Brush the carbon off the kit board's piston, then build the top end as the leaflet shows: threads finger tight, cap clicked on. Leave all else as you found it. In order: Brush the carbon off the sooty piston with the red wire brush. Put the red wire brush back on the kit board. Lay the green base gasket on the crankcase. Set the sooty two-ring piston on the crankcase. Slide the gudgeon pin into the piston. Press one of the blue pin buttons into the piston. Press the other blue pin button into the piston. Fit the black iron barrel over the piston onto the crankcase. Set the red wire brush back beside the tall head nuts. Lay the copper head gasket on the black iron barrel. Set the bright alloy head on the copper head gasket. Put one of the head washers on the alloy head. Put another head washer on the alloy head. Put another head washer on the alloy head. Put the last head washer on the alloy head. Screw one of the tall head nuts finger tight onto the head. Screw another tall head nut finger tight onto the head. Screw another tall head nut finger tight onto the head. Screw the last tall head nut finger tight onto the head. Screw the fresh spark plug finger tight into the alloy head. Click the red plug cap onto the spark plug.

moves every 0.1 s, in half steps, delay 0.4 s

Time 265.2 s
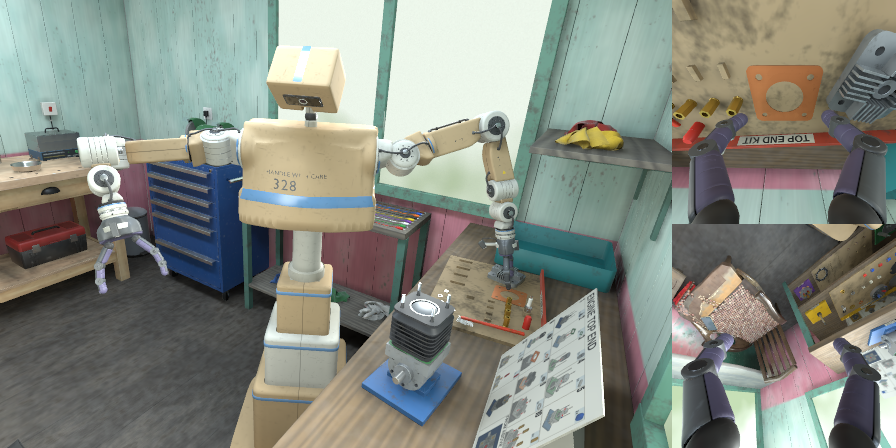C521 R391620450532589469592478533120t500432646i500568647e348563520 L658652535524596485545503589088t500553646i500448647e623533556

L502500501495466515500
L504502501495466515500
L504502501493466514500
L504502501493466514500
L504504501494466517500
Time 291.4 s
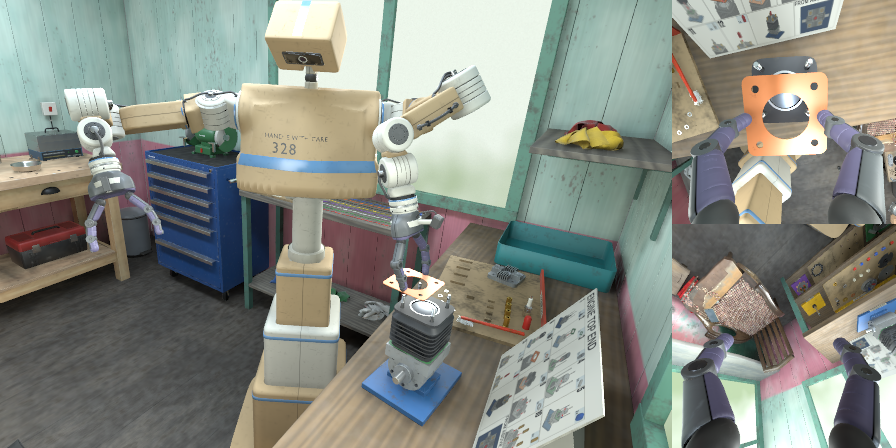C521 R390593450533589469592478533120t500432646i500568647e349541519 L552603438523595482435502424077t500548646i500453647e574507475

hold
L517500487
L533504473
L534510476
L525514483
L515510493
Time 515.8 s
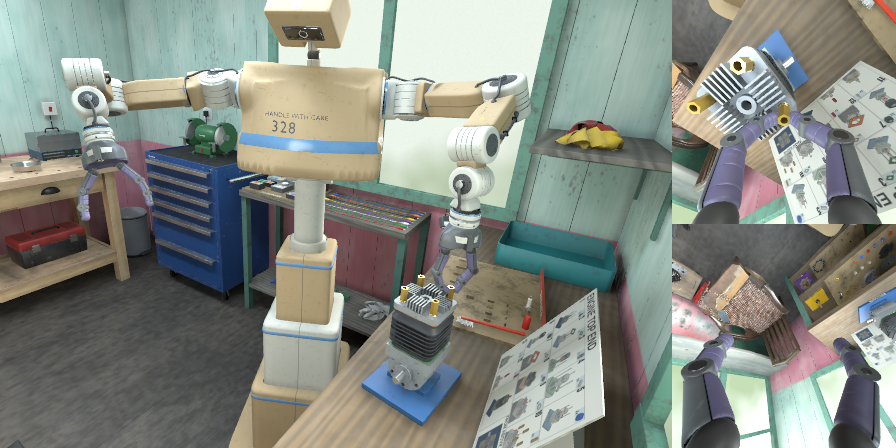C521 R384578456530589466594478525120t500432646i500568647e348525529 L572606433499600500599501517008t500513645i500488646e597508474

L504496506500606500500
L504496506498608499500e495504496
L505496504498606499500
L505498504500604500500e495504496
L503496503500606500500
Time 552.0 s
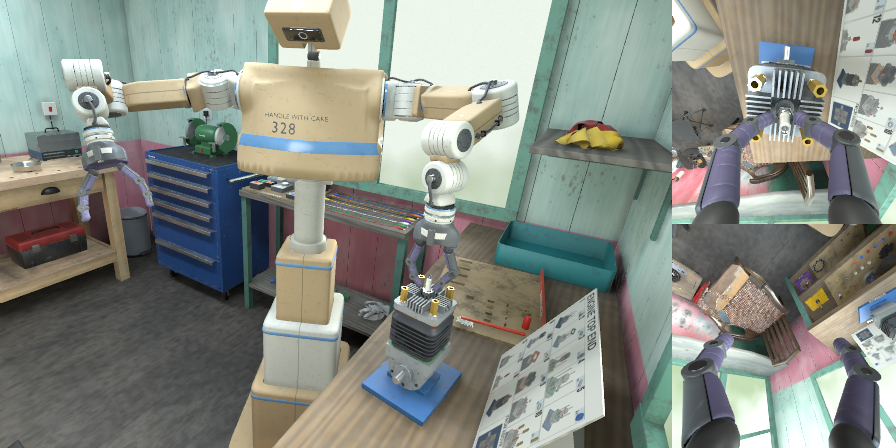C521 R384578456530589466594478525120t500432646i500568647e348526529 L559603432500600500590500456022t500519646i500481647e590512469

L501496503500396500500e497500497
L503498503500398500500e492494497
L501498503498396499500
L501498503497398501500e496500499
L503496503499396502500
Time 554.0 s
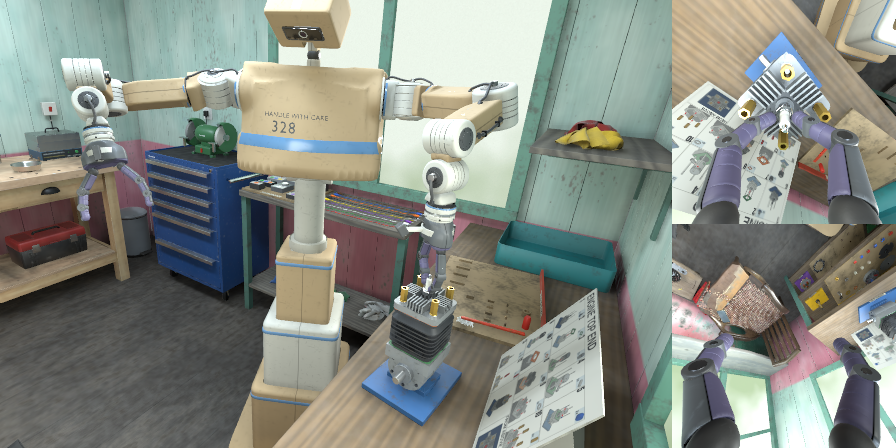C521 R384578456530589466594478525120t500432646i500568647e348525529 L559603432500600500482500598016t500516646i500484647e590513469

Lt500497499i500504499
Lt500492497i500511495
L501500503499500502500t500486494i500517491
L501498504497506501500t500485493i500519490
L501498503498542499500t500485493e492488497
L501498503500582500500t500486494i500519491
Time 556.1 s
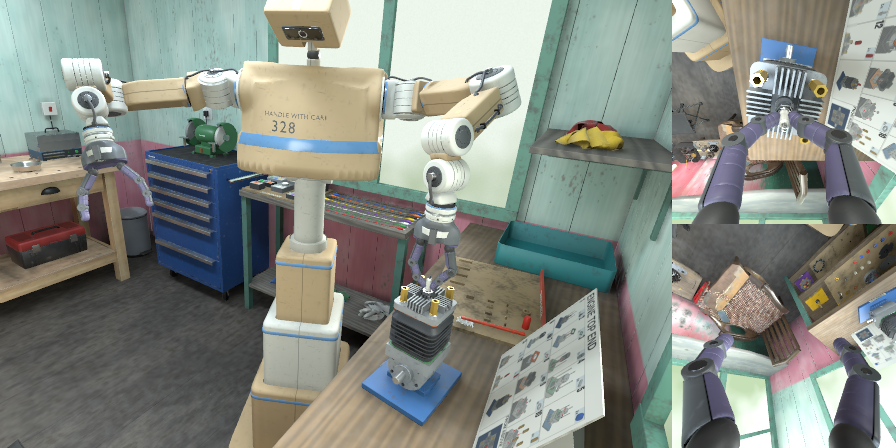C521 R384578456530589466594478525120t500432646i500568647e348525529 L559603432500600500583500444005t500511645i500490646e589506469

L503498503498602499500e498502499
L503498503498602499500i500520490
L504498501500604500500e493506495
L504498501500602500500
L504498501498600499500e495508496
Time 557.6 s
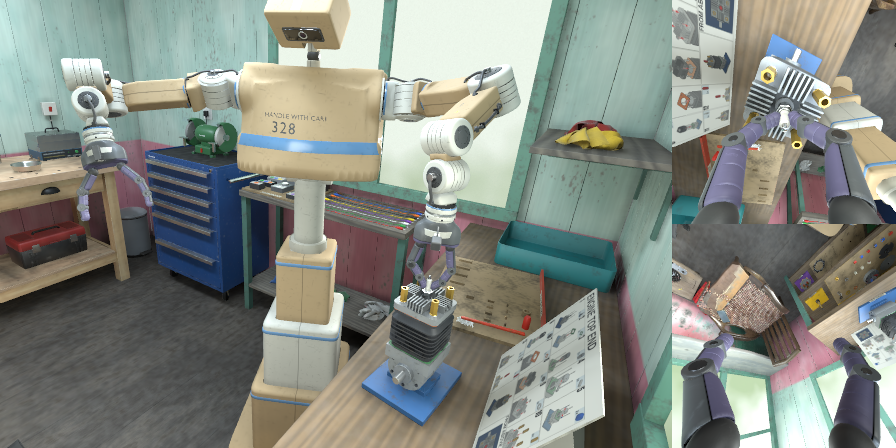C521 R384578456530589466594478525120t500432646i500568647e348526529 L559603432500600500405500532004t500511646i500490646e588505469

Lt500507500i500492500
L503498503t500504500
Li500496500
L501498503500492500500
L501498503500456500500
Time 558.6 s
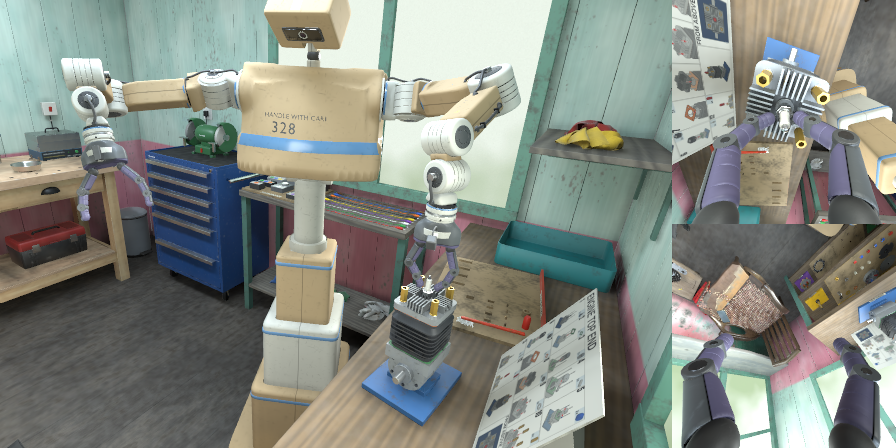C521 R384578456530589466594478525120t500432646i500568647e348526529 L559603432500600500404500527021t500519646i500482646e588505469

L501498503500398500500
L501498503500396500500
L501498503500396500500e499504497
L503498503500398500500
L501496503500398500500e497496497
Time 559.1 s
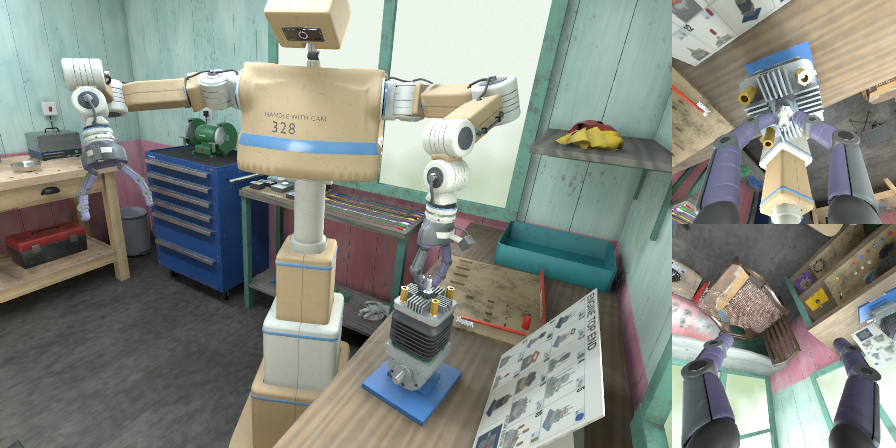C521 R384578456530589466594478525120t500432646i500568647e348526529 L559603432500600500422500437021t500519646i500482646e590510469

L501498503500398500500e497496497
L499498502498398499500
L501498503500398500500e492498497
L501498503499396502500
L501496503499396502500e494498498
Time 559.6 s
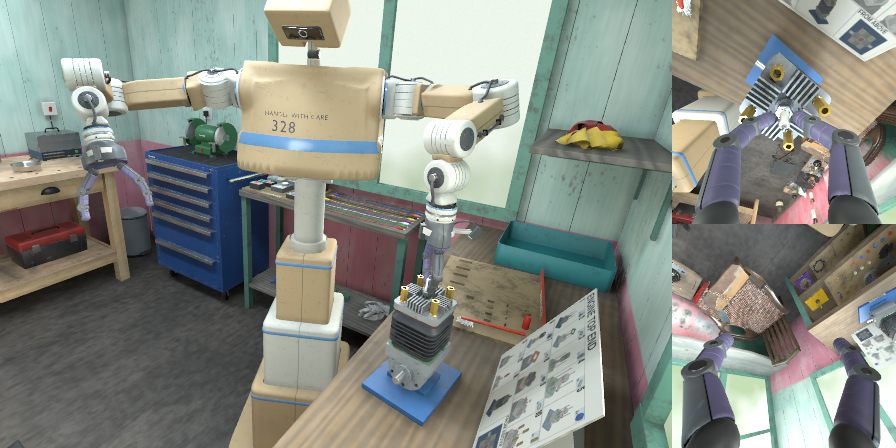C521 R384578456530589466594478525120t500432646i500568647e348525529 L559603432500600500499500400021t500519646i500482646e591511470

L503496503500398500500
L501498503500398500500e495504496
L501500504500398500500e495500496
L501498503499398502500
L501498503499398502500e496500499
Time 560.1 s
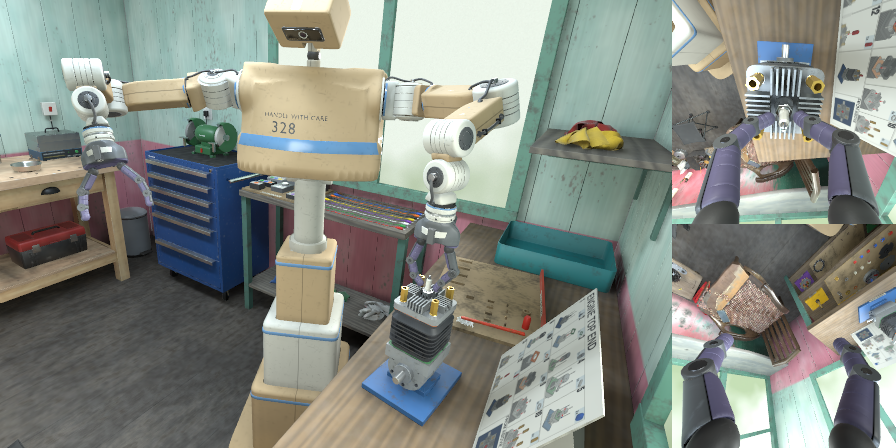C521 R384578456530589466594478525120t500432646i500568647e348526529 L559603432500600500587500451021t500519646i500482646e591511470

L503498503500396500500
L501496503500396500500e495498496
L501498503499394502500e492496497
L503498503499398502500
L503498503500398500500e497500497
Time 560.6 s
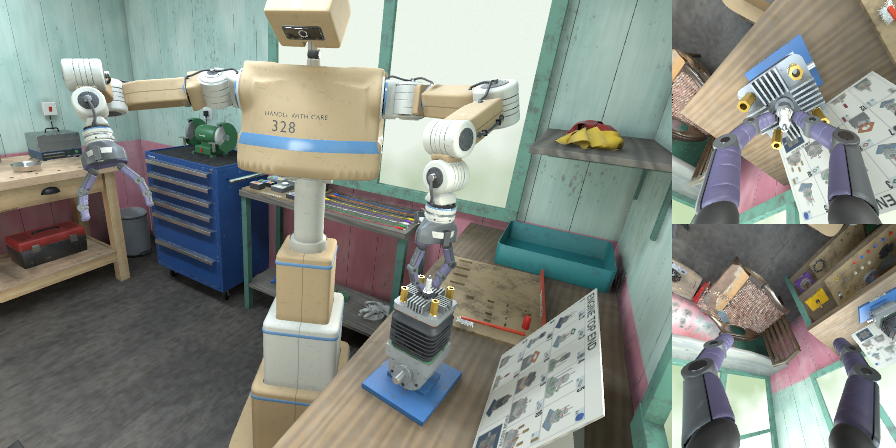C521 R384578456530589466594478525120t500432646i500568647e348525529 L559603432500600500590500543021t500519646i500482646e591512470

L504498501500396500500
L502498501499404502500
L503498503499442502500
L503496503500478500500
hold
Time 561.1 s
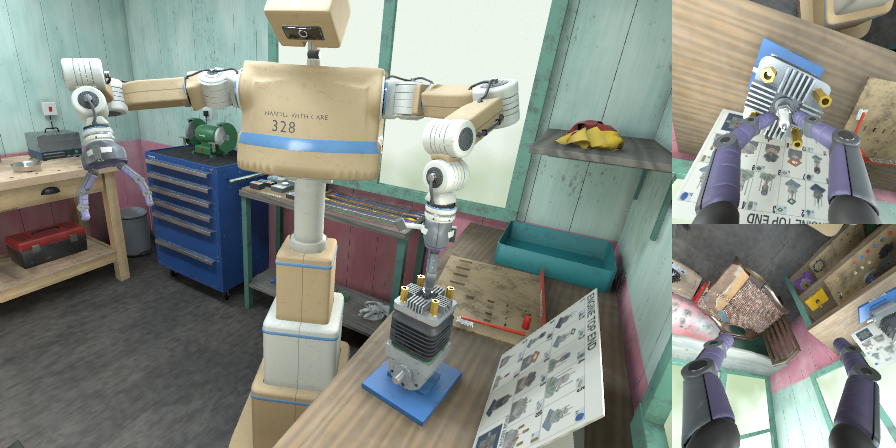C521 R384578456530589466594478525120t500432646i500568647e348525529 L559603432500600500514500599021t500519646i500482646e591511469

hold
L499500504
Lt500495500i500504500
hold
Lt500495500i500504500
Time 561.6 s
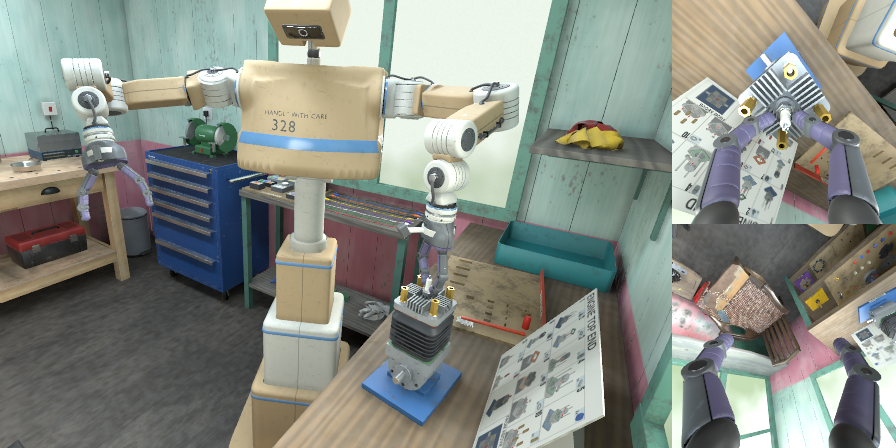C521 R384578456530589466594478525120t500432646i500568647e348525529 L559603432500600500478500597021t500519646i500482646e591513470

Lt500495500i500505500
Lt500495500
Lt500499500i500505500
Li500505500
Lt500495498i500505498
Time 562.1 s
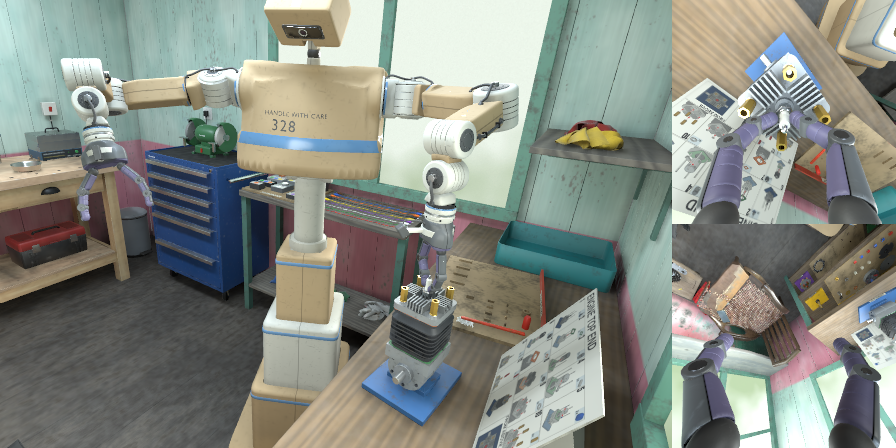C521 R384578456530589466594478525120t500432646i500568647e348525529 L559603432500600500478500598012t500514646i500485646e591513469

Lt500489496i500511495
Lt500484493i500518491
L503498503500508500500t500484492i500519490
L503498503500544500500t500484493i500520490e492488497
L501498503500582500500t500485493
L501496503500596500500
L501498503500600500500
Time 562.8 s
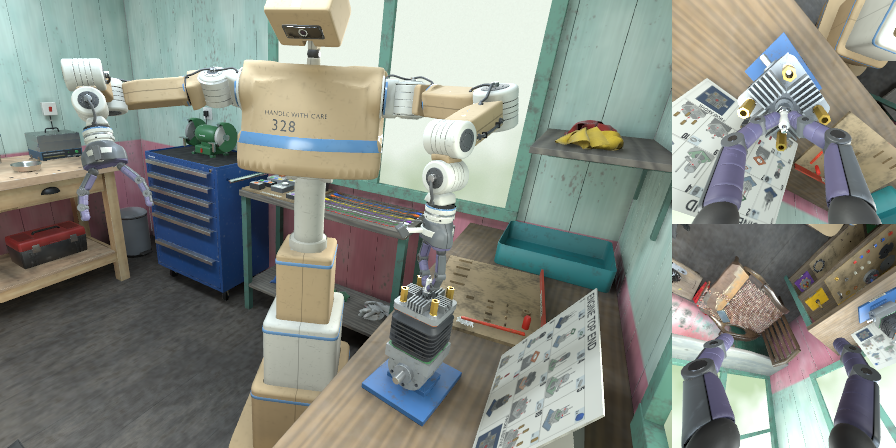C521 R384578456530589466594478525120t500432646i500568647e348525529 L559603432500600500479500598005t500511646i500489646e591513469

L501498503500604500500
L501496503500604500500e487482495
L501498503500602500500
L501498503500602500500
L501496503500602500500
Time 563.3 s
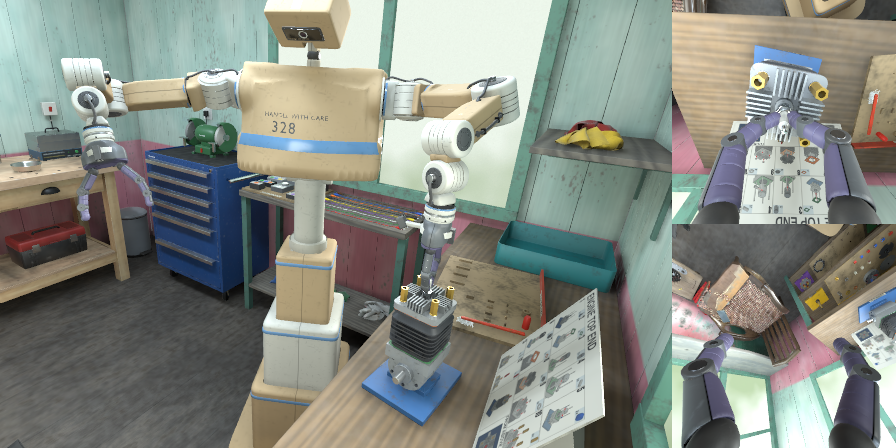C521 R384578456530589466594478525120t500432646i500568647e348526529 L559603432500600500546500589005t500511646i500490646e590510469

L501496503500604500500
L501498503500604500500e498500499
L499498502500602500500
L499496502500602500500e495504496
L499496502500604500500
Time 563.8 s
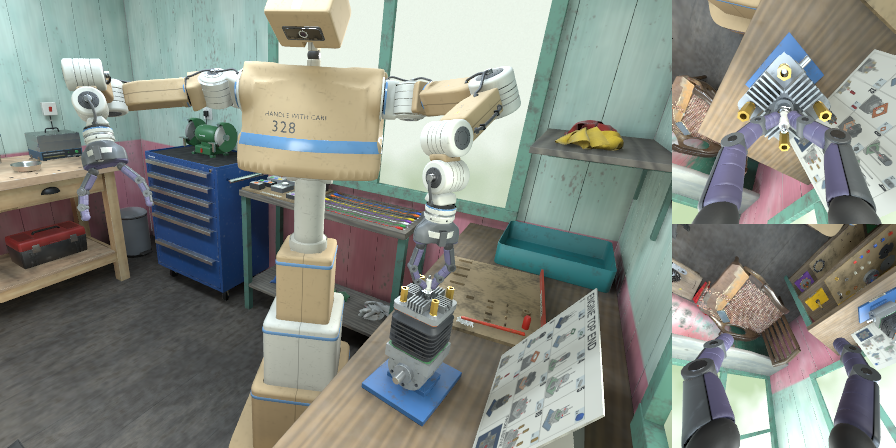C521 R384578456530589466594478525120t500432646i500568647e348525529 L559603432500600500600500502005t500511646i500490646e588506469

L499498502500604500500e498500499
L499498504500604500500e500504500
L499496504500604500500
L499498504500602500500e495506496
L501498504500602500500
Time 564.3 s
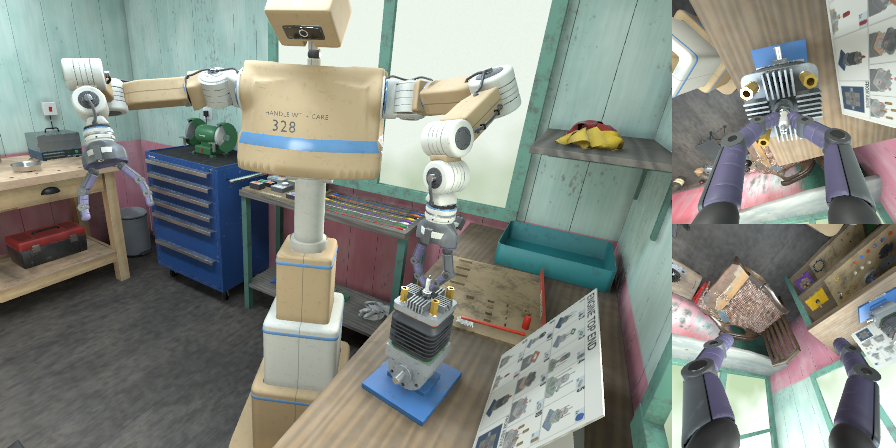C521 R384578456530589466594478525120t500432646i500568647e348525529 L559603432500600500559500419005t500511646i500490646e588506469

L501498504500604500500e498502499
L501496504500602500500
L501496504500600500500e495506496
L501498504500602500500
L501498504500602500500e496502499
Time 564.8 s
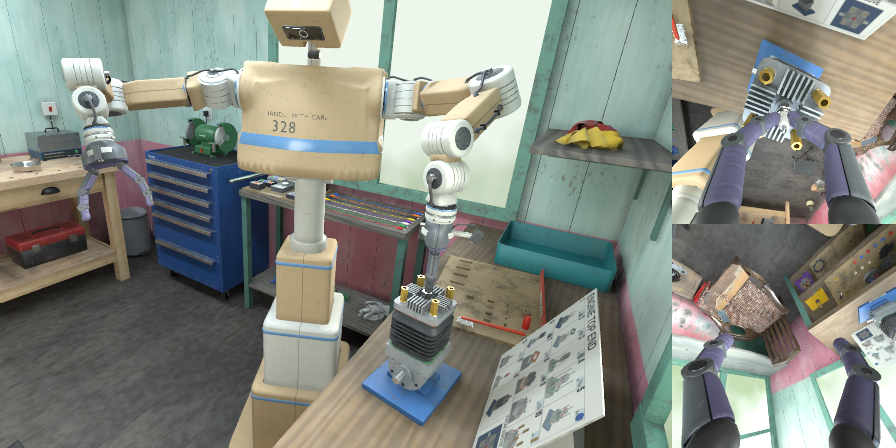C521 R384578456530589466594478525120t500432646i500568647e348525529 L559603432500600500466500406005t500511646i500490646e588506469

L501496504500602500500
L501496504500604500500e495506496
L501498504500604500500
L502498505500594500500t500489495i500515493
L502496505500558500500t500496499i500505498
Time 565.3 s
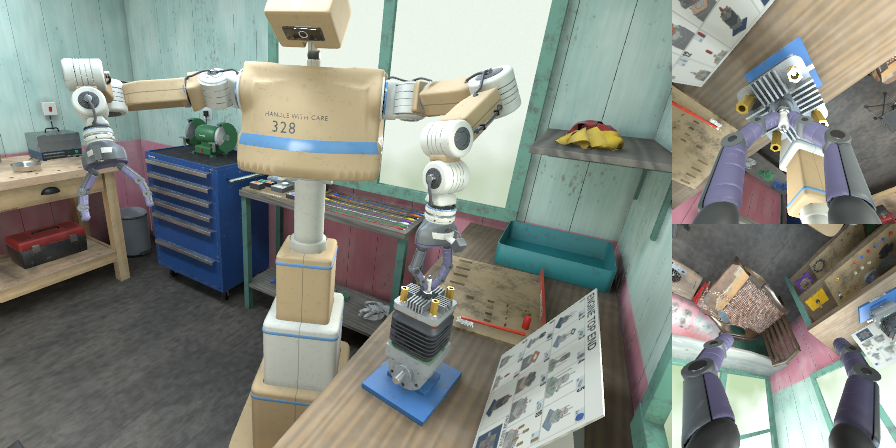C521 R384578456530589466594478525120t500432646i500568647e348526529 L559603432500600500403500474005t500511646i500490646e588506469

L503498503500520500500t500501500i500499500
L503498503t500503500i500497500
Lt500505500i500496500
Lt500508500i500493500
Lt500506500i500495500
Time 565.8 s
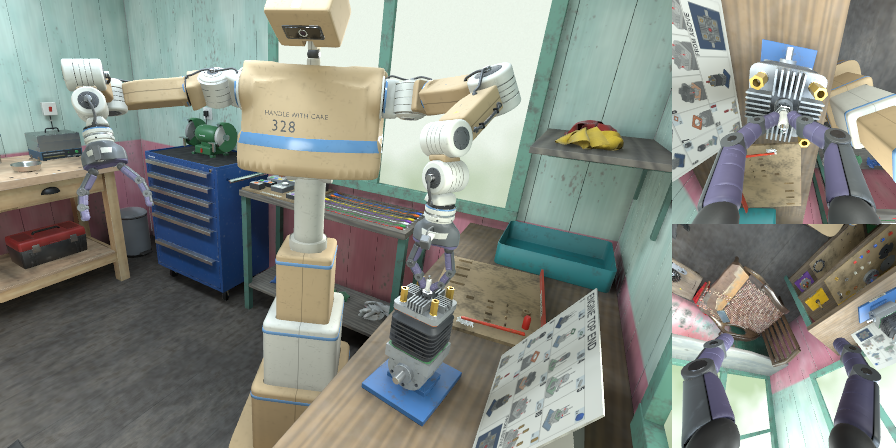C521 R384578456530589466594478525120t500432646i500568647e348525529 L559603432500600500412500547006t500511646i500488646e588505469

Lt500503500
L501498503500492500500
L501498503500456500500
L501496503500416500500
L503498503500400500500
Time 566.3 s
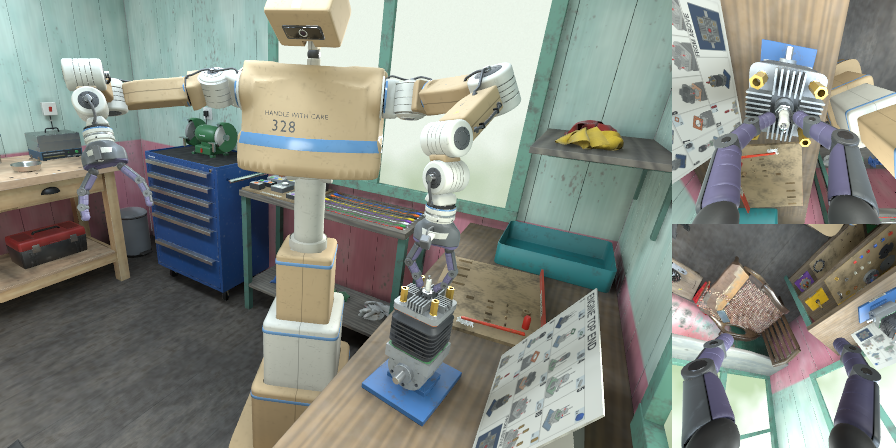C521 R384578456530589466594478525120t500432646i500568647e348525529 L559603432500600500412500547021t500519646i500482647e588505469

L503498503500394500500
L503498503500394500500
L501498504499392502500
L501498504500394500500
L501498503500394500500
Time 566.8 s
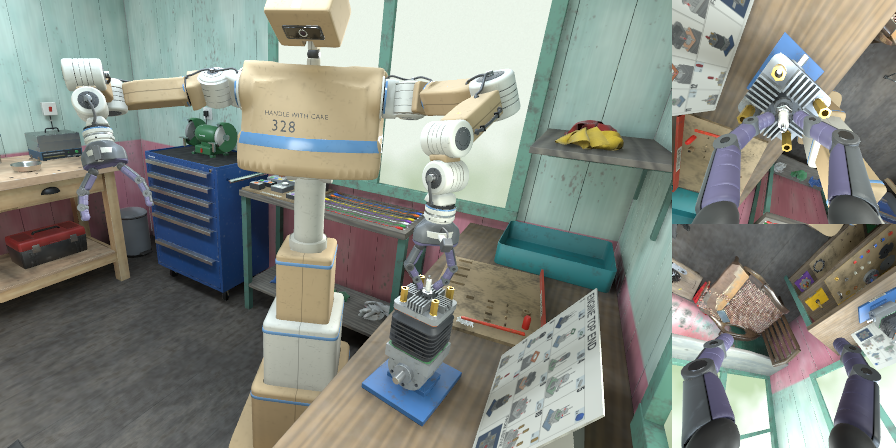C521 R384578456530589466594478525120t500432646i500568647e348525529 L559603432500600500401500487021t500519646i500481647e589507469

L501498503500394500500e492500497
L501498503500394500500
L501496503500394500500e492500497
L502498505500392500500
L501498503500392500500e497498497
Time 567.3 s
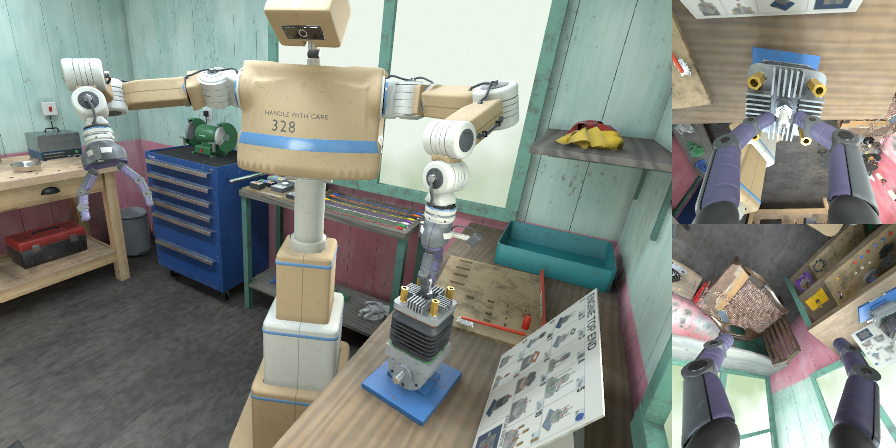C521 R384578456530589466594478525120t500432646i500568647e348525529 L559603432500600500458500409021t500519646i500481647e591512469

L501498503500396500500
L501498503498396499500e492500497
L501498503500392500500e497498497
L499496502499394502500
L501498503500394500500e497498497
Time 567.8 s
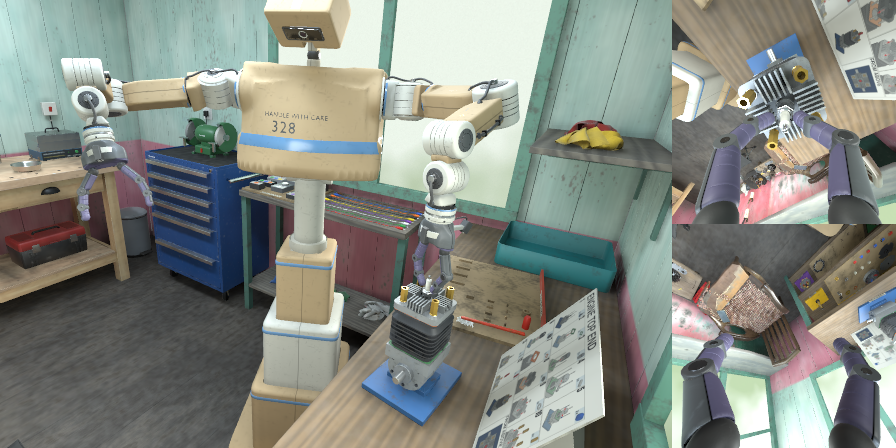C521 R384578456530589466594478525120t500432646i500568647e348526529 L559603432500600500553500415021t500519646i500481647e591512469

L503500503500394500500
L501496503500394500500e492500497
L501498503500392500500e497498497
L501498503500394500500
L503498503499392502500e498500499
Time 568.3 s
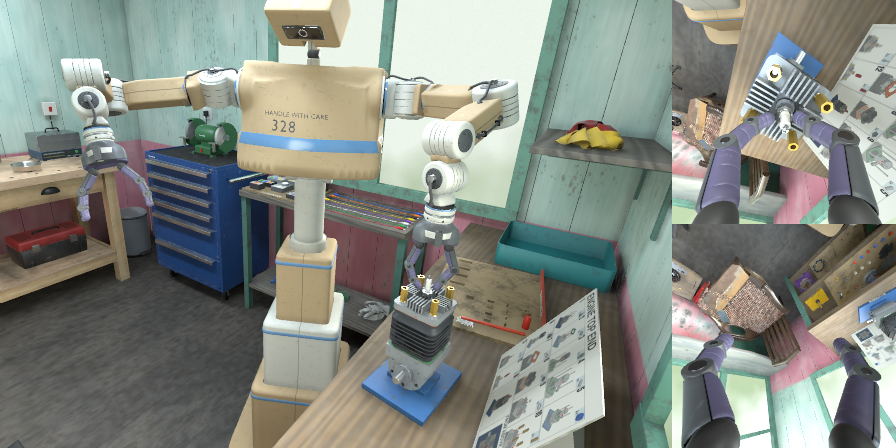C521 R384578456530589466594478525120t500432646i500568647e348525529 L559603432500600500600500499021t500519646i500481647e590512469

L503498503499394502500
L504496501500396500500e491498497
L504498501500404500500
L501498503498438499500
L501498504500478500500
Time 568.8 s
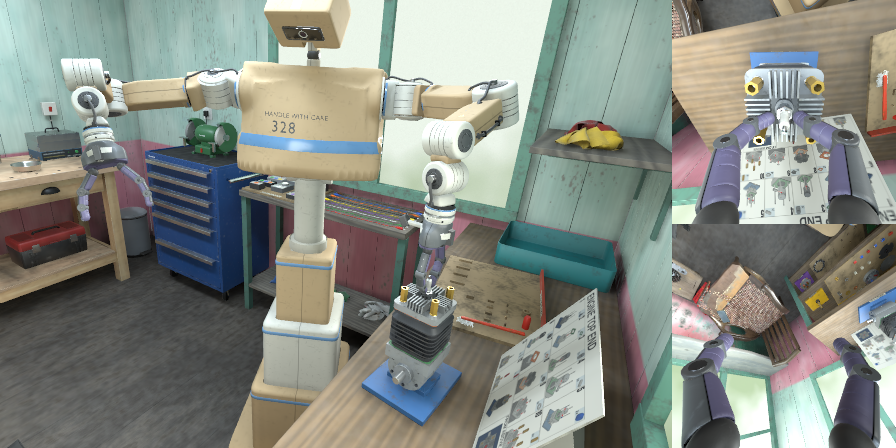C521 R384578456530589466594478525120t500432646i500568647e348526529 L559604432500600500554500584021t500519646i500481647e590512469

L503498503500496500500
L501498503
hold
hold
L503496503
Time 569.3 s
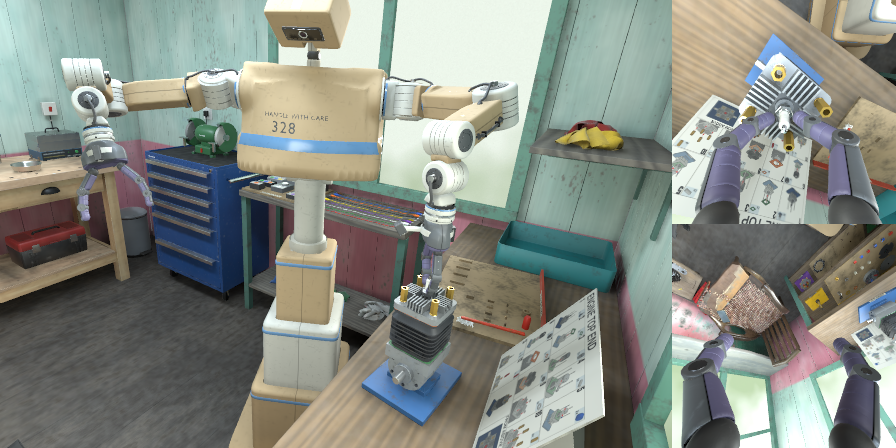C521 R384578456530589466594478525120t500432646i500568647e348526529 L559603432500600500500500600021t500519646i500481647e591513469

Lt500494500i500505500
hold
Li500505500
Lt500494500i500505500
Lt500495500i500505500
Lt500499500i500505500
Lt500498499i500501499
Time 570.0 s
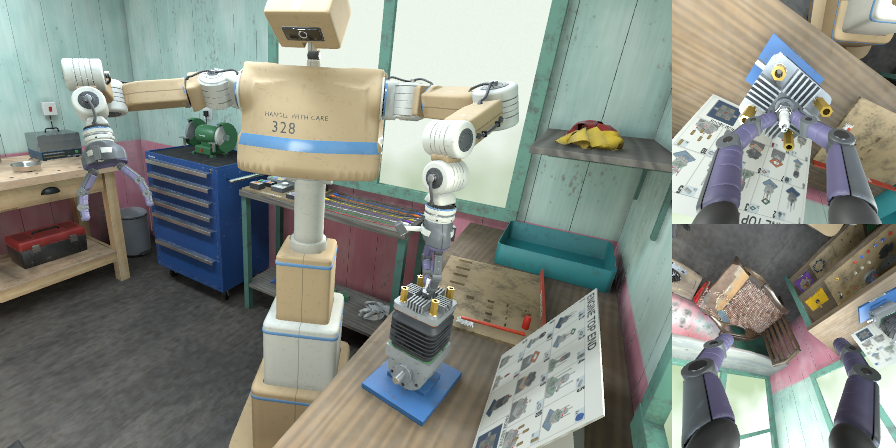C521 R384578456530589466594478525120t500432646i500568647e348526529 L559603432500600500500500600013t500514646i500485647e591513469

Lt500492497i500509496
Lt500486494i500516492
Lt500483492i500520490
L501498503500508500500
L501496503500546500500e491486497
L502496501500586500500t500485493
L501496503499604502500
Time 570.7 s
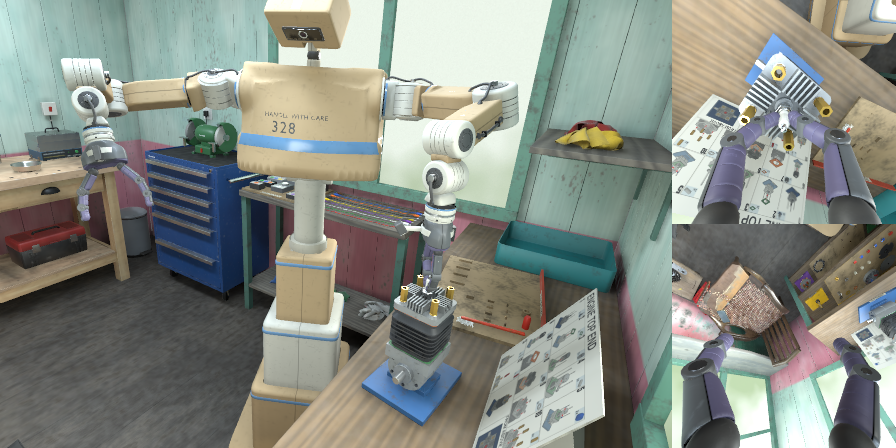C521 R384578456530589466594478525120t500432646i500568647e348526529 L559603432500600500500500600005t500511647i500489646e591513469

L501496503499606502500
L501496503500606500500e487480495
L499496502500606500500
L499498502500608500500
L499496502500606500500e496496499
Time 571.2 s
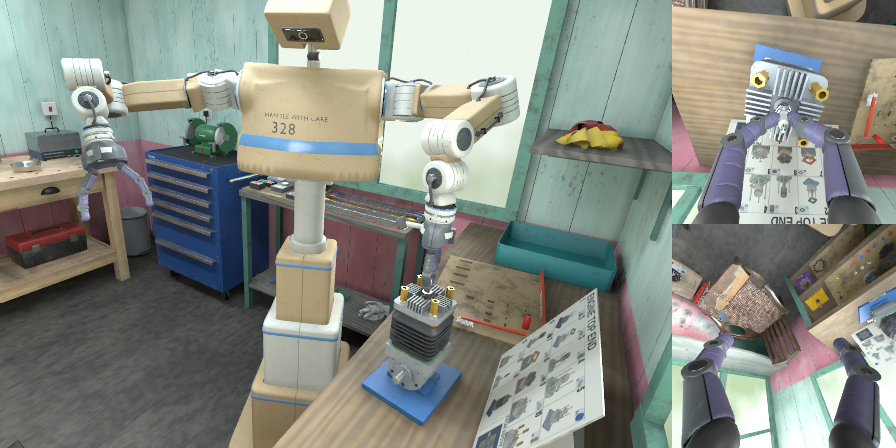C521 R384578456530589466594478525120t500432646i500568647e348526529 L559603432500600500551500586004t500510646i500489646e590510469

L499496502500608500500
L501498504500610500500e495506496
L501496504498610499500
L501496504500608500500e498498499
L501496504500608500500
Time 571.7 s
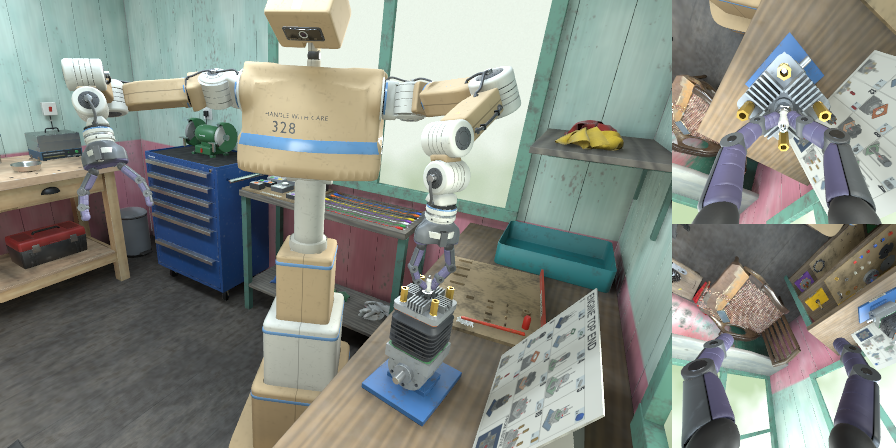C521 R384578456530589466594478525120t500432646i500568647e348526529 L559603432500600500600500503004t500510646i500489646e589506469

L501496504500606500500e498502499
L501496504500606500500
L501498504500608500500e493506495
L501498504500608500500
L502496505500608500500e495506496
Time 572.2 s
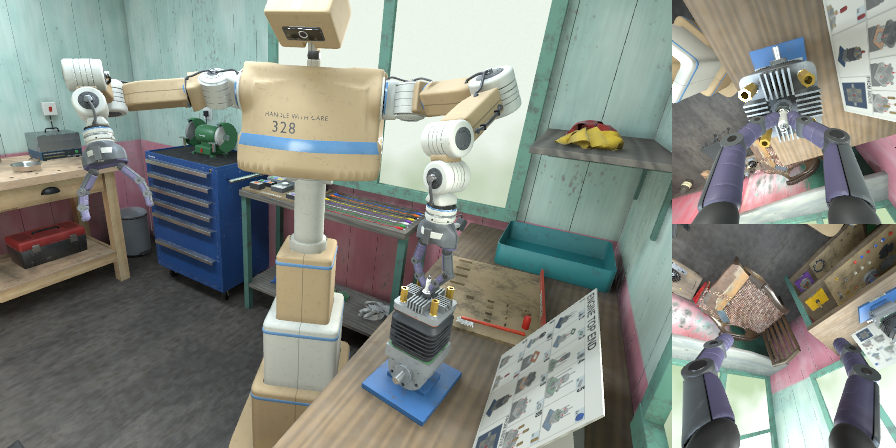C521 R384578456530589466594478525120t500432646i500568647e348526529 L559603432500600500554500416004t500510646i500489646e588506469

L502496505500610500500
L502498505500600500500t500489495i500515493e498502499
L502498505500562500500t500496498i500505498
L502496505500522500500t500501500i500499500
Lt500503500i500497500
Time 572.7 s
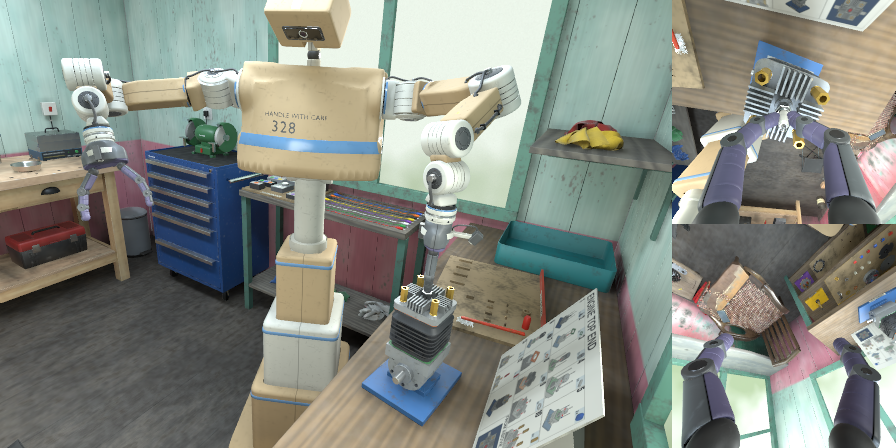C521 R384578456530589466594478525120t500432646i500568647e348525529 L559603432500600501458500409004t500510646i500489646e588506469

Lt500504500i500495500
Lt500513499i500487500
Li500490500
Lt500508499
Lt500501500
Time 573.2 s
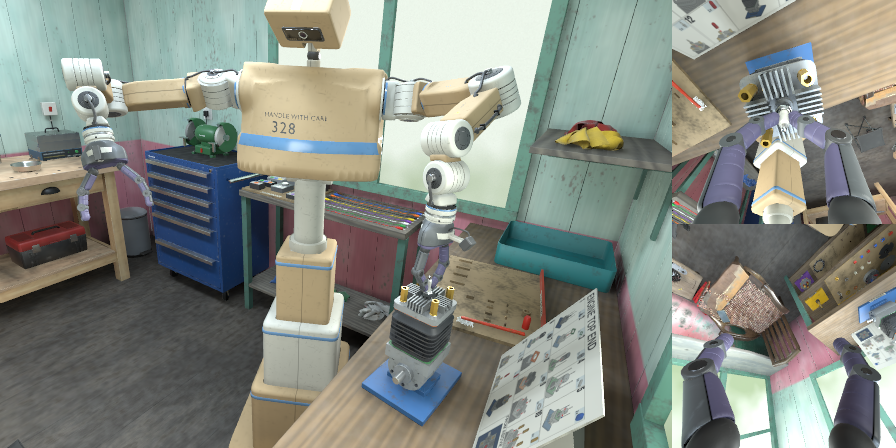C521 R384578456530589466594478525120t500432646i500568647e348526529 L559603432500600501420500439008t500513647i500488646e588506469

hold
L501498503500494500500
L501498503500466500500
L501498503500442500500
L503498503500456500500
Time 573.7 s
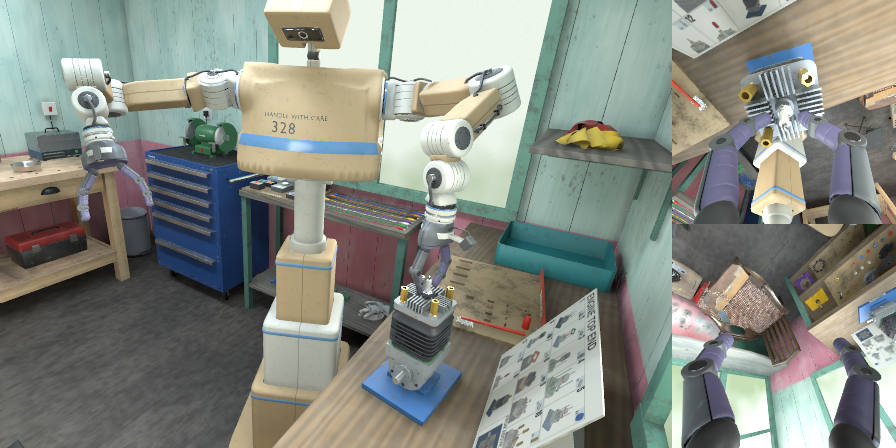C521 R384578456530589466594478525120t500432646i500568647e348526529 L559603432500600501421500439031t500525646i500477646e588506469

hold
hold
hold
L503504503500496500500
L503510503498494499500
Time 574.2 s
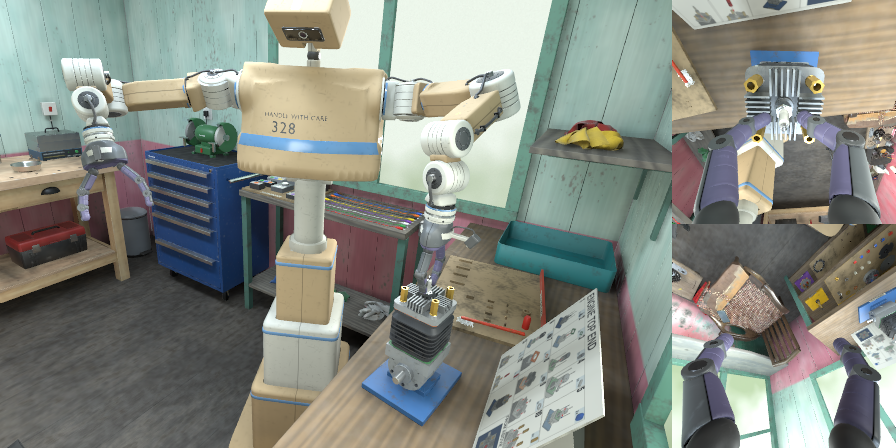C521 R384578456530589466594478525120t500432646i500568647e348526529 L559603432500600501442500419030t500523646i500477646e589508469

L501512503498494499500
L501510503500494500500
L501504503
hold
Lt500496500i500504500
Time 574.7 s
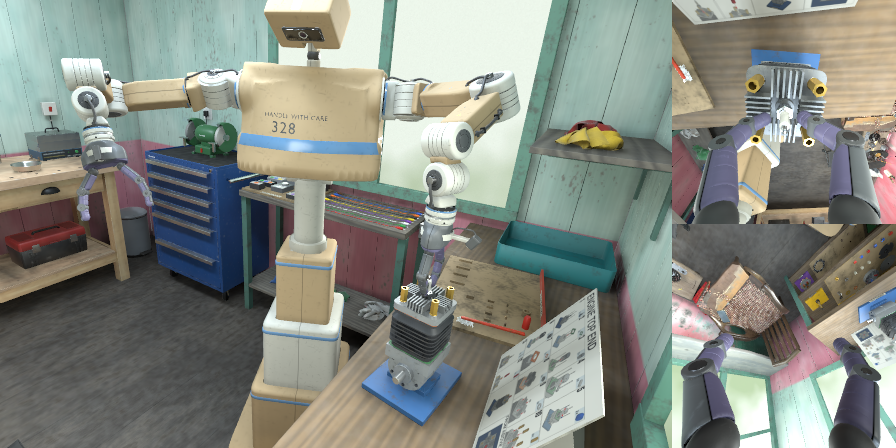C521 R384578456530589466594478525120t500432646i500568647e348526529 L559605432500600500444500417030t500523646i500477646e589508469

hold
Lt500495500
Lt500496500i500504500
Lt500495500i500504500
Lt500501500i500504500
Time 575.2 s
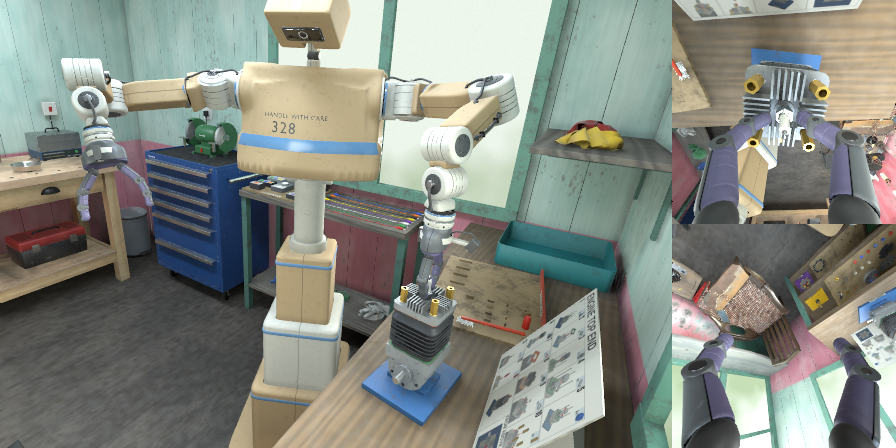C521 R384578456530589466594478525120t500432646i500568647e348526529 L559606432500600500447500415027t500522646i500478646e589510469

Lt500499500i500501500
Lt500492497i500511496
L503500503t500483493i500520491
Lt500479491i500527487
L503500503500506500500i500525488
L503498503500544500500i500526488
L503500503500586500500
